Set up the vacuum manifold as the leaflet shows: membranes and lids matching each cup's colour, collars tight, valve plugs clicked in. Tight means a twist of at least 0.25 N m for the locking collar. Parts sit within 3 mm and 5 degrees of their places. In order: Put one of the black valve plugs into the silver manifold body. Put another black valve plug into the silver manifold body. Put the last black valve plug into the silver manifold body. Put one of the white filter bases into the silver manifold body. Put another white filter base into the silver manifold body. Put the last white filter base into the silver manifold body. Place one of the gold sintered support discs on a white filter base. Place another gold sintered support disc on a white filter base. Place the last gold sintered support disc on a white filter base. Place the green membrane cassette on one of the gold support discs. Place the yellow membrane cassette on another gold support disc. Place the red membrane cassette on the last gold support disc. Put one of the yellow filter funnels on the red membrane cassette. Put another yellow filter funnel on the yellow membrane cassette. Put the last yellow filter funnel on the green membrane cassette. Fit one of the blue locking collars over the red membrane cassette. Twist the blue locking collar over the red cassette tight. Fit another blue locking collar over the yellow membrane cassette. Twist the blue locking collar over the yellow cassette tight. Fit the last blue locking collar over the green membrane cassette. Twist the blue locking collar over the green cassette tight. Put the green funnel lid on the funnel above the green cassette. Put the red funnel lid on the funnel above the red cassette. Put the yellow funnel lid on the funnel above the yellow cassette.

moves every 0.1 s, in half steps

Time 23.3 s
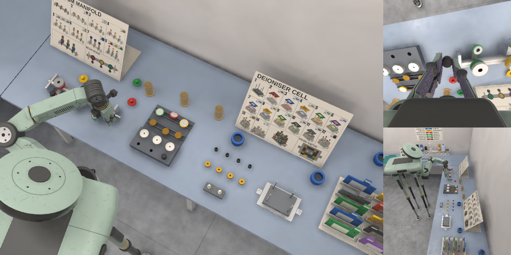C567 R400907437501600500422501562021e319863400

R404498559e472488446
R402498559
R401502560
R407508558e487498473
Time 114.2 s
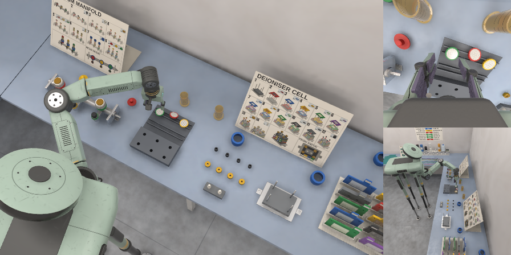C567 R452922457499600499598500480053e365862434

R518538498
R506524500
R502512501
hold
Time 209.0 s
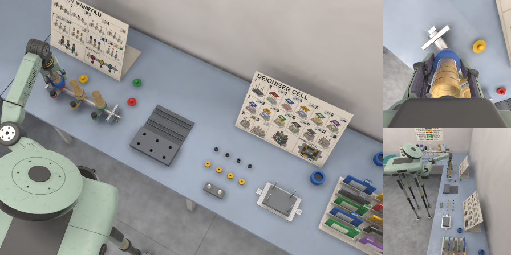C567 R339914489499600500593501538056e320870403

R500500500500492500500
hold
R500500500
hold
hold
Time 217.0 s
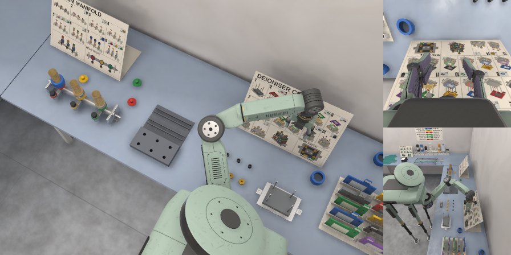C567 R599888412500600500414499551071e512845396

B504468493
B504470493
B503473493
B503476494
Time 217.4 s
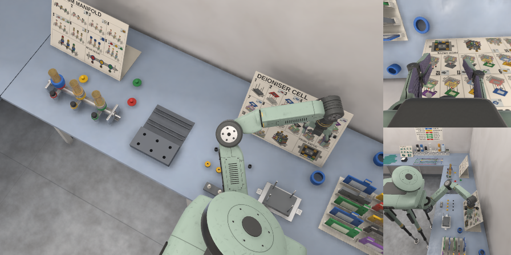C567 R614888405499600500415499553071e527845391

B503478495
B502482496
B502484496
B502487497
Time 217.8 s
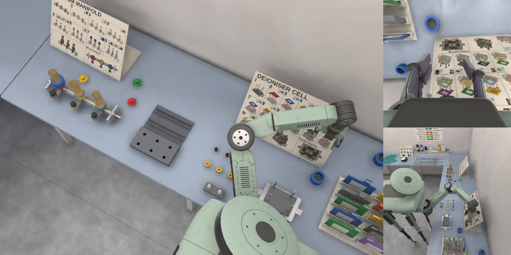C567 R624888401500600500416499554071e537845388

B502490498
B501493498
B500496499
hold
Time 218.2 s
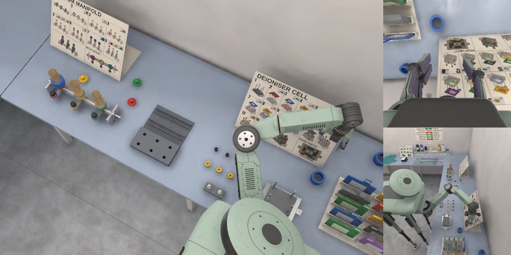C567 R628888399500600500416499554071e540845387

hold
hold
hold
R507492498500496500500
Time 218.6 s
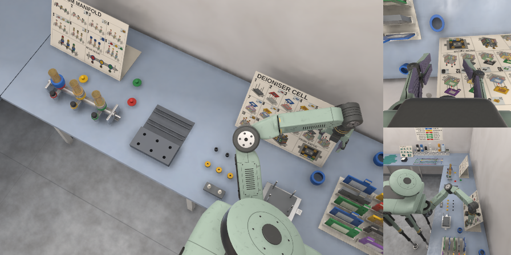C567 R628888399500600500416499554071e540845387

R518484498500490500500
R544484498500478500500e545494500
R570492497500464500500e572510509
R589508496500454500500e589514509
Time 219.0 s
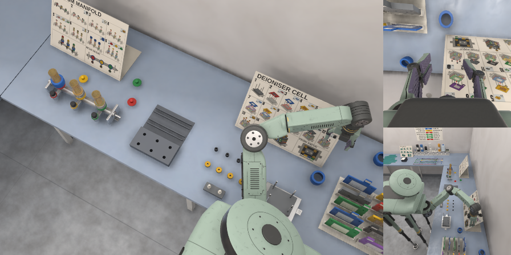C567 R636885399500600500408500540071e550845387

R598520495500450500500
R601528494501450498500
R601532494503448499500
R600538496503448499500
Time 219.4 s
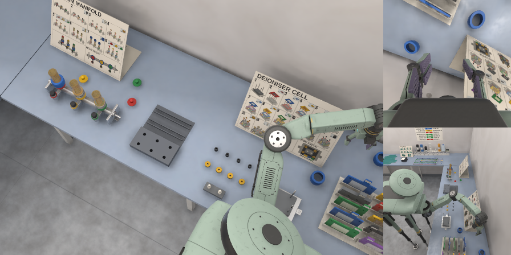C567 R657890398499600500400499504071e570847386

R598544495501450498500
R594550496501452498500
R593556498501452498500
R589562496503454499500
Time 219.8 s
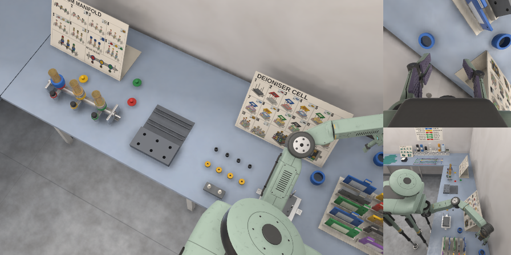C567 R678900397499600499405499468071e590852381

R581568497503460499500
R570572497503466499500
R555574498501472498500
R537566499501480496500
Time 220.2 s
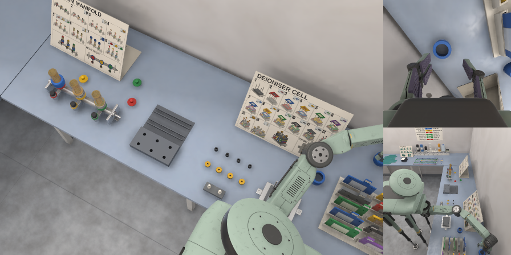C567 R693915396499600499417499445071e606862375

R521554502501488496500
R510540502
R504526501
hold
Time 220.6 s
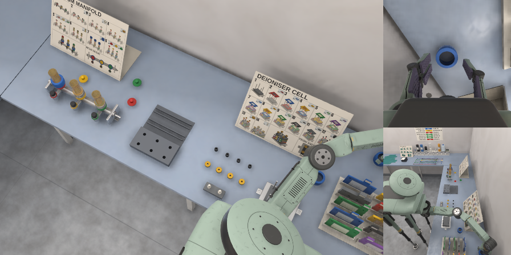C567 R696924396500600500420500440071e608866375

R499502502
hold
hold
hold
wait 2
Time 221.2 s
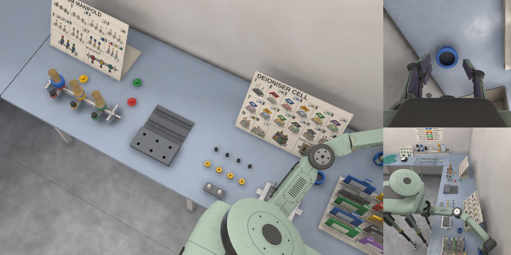C567 R695924396500600500420500440071e607866375

R500510500
R500522500
R500534500
R500538500
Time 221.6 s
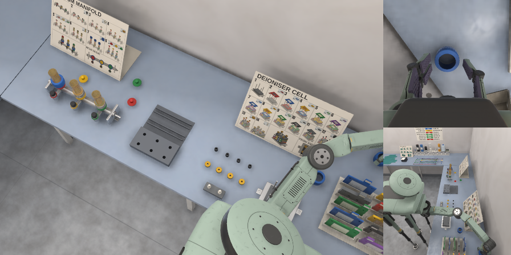C567 R695930396500600500420500440071e607868376

R500532500
R500520500
R500508500
hold
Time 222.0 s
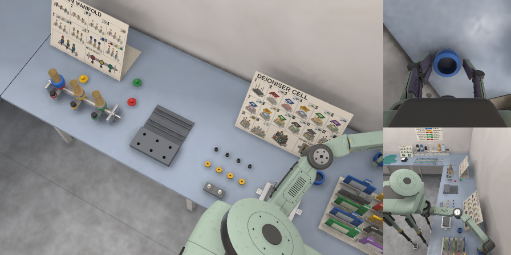C567 R695933396500600500420500440071e607870377

hold
R500500500500500500476
hold
hold
hold
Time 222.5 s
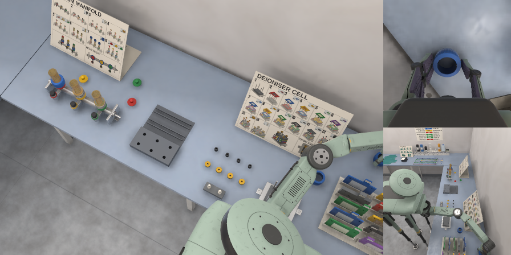C567 R695933396500600500420500440059e607870377

hold
hold
hold
hold
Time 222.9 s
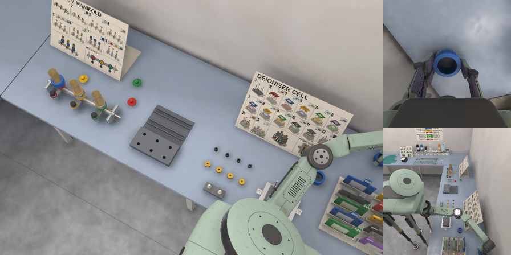C567 R695933396500600500420500440055e607870377

hold
hold
R500488500500500500490
R496470499500498500500
R486442499500496500500
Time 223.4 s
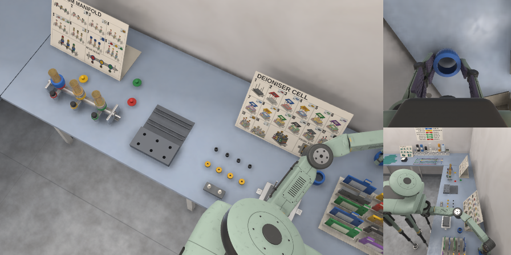C567 R695929396500600500420500440055e607869377

R473422498500492500500
R452410496499486502500
R433416495499480502500
R420424497499476502500
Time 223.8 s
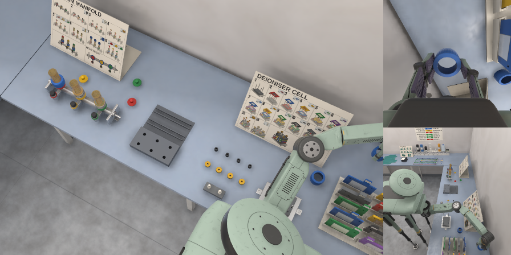C567 R684911396500600501428501431055e597857380

R407430496497474501500
R401438496497472501500e404470531
R400446498497470501500e404480527
R399454501497470501500e403478518
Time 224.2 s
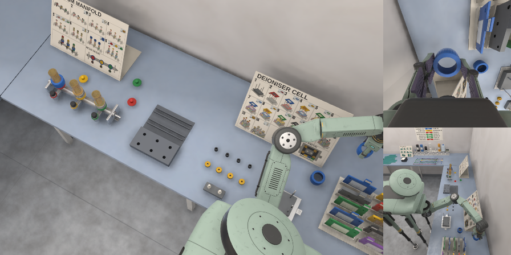C567 R663899395501600501444501417055e576849386

R392456501499468502500e399488517
R390458502499468502500e399492512
R393464506497470503500
R392468507497468503500
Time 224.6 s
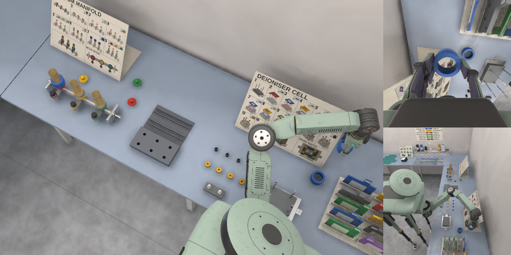C567 R640890395500600501464501407055e554845387

R391470509497468501500
R389470515499468502500
R390472517497468501500
R391476520497468501500e406494470
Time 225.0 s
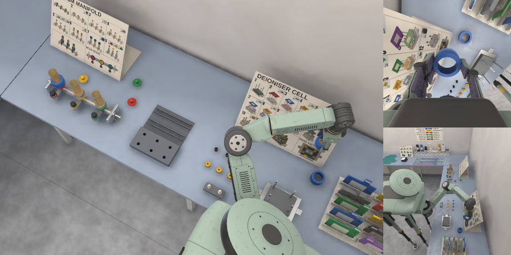C567 R617884398500600500487500401055e532840382

R388478523499468502500e407498468
R388480528499468502500
R393480532497468501500
R390482535498468499500
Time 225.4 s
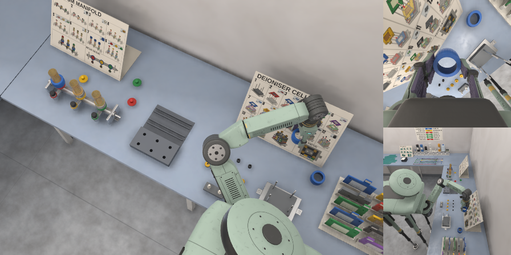C567 R593880404500600500510500401055e513840374

R392484535500470500500e432510461
R393486538499470502500e439522470
R396488541499470502500e446532479
R395490543499470502500e451528477
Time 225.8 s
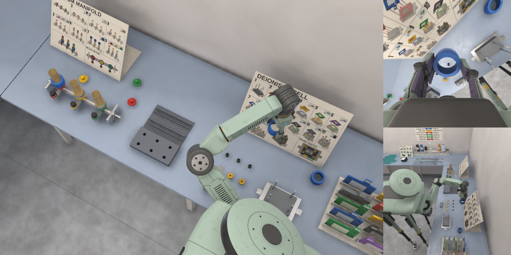C567 R571877412501600500532499405055e499844367

R397490544499472502500e460516471
R396490546501474503500e465508469
R395492549501472503500
R397494550500472500500e474516484
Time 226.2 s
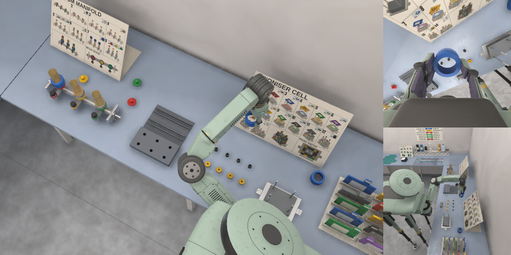C567 R548875421500600499551499414055e491847361

R397496550500474500500
R399500549502476501500
R395500549501476503500
R398500548501478503500
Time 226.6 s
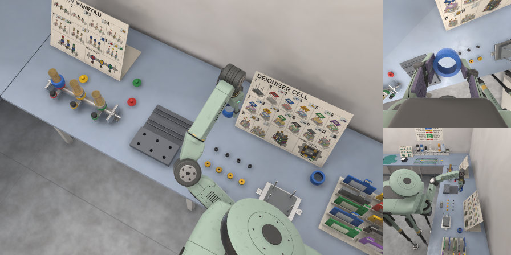C567 R526874432501600499566499425055e488849359

R395502549501478503500
R396504547502480501500
R396508546502482501500
R402510541501486503500e511496511
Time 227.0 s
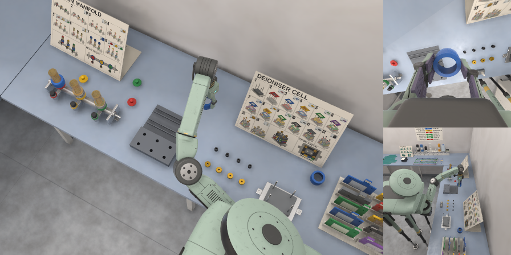C567 R504875441501600499576499435055e488850359

R408510539501488503500e516496515
R421510532
R436512522502496501500
R457508516
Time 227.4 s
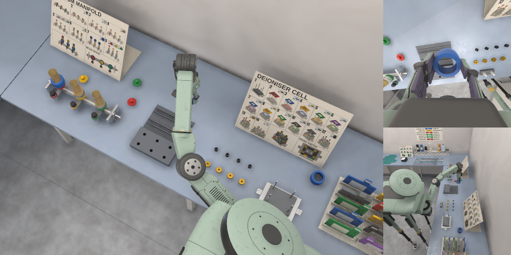C567 R488878447501600499579499439055e491850363

R475504510
R490502505501500503500
hold
hold
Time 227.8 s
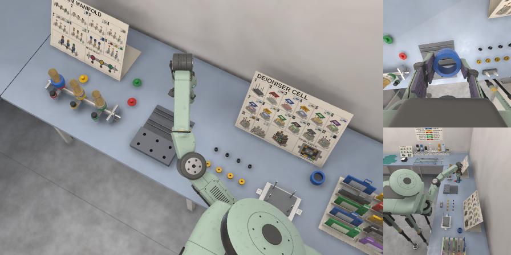C567 R486878447500600500579500439055e491850364

hold
B500501501
B500504502
B501509503
B502514505
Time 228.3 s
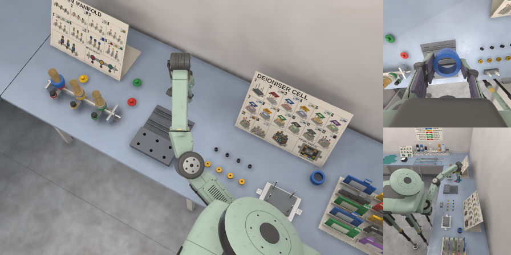C567 R482878448500600500580500439055e489850365

B503519508
B503523510
B503527511
B503530513
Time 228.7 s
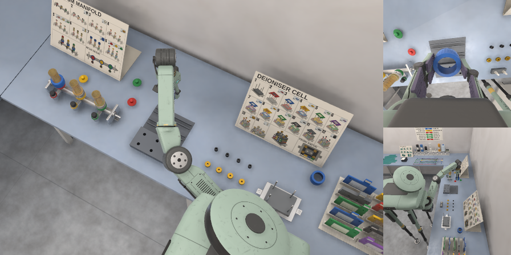C567 R468878453500600500581500442055e479850369

B504533514
B504537516
B504540517
B505542518
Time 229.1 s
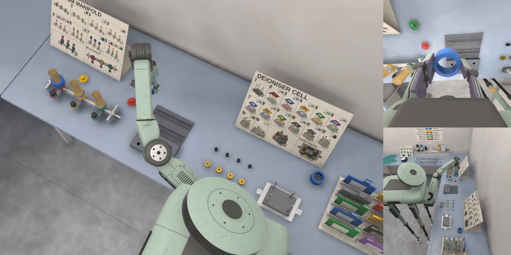C567 R445878460500600500584500446055e461850376

B505542517
B505543518
B505544518
B505543519
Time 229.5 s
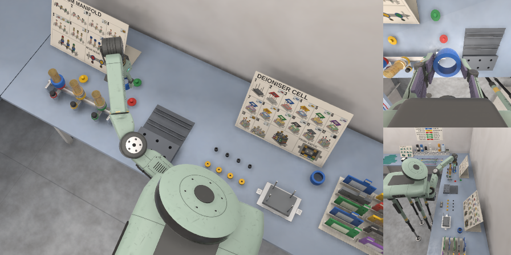C567 R419878466500600500587500450055e440850383

B504543519
B504543518
B505541517
B505539516
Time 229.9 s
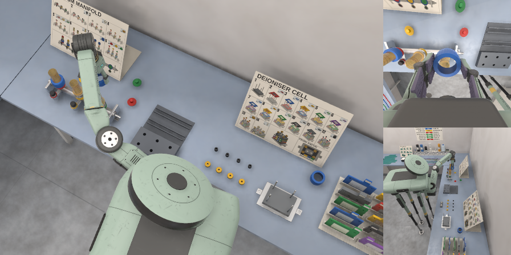C567 R394878471500600500589500455055e418850389

B504537516
B504534514
B503531513
B503526511
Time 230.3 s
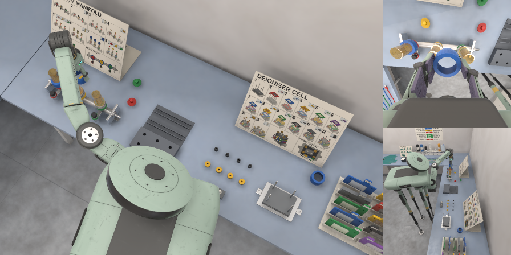C567 R373878473500600500591500459055e400850393

B503522509
B502518508
B501513506
B501508504
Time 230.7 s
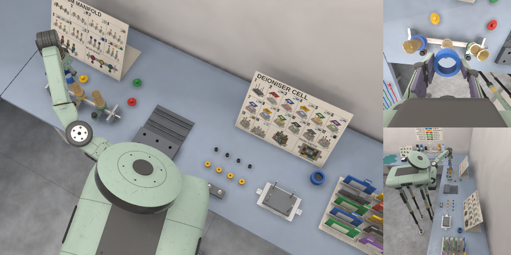C567 R363878474500600500592500461055e390850395

B501504501
hold
hold
hold
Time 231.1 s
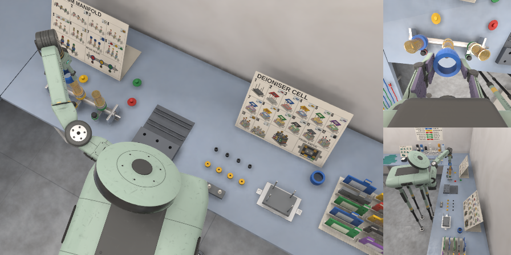C567 R363878474500600500592500461055e389850395

hold
hold
R504506501
R507514503
R506532502500502500500
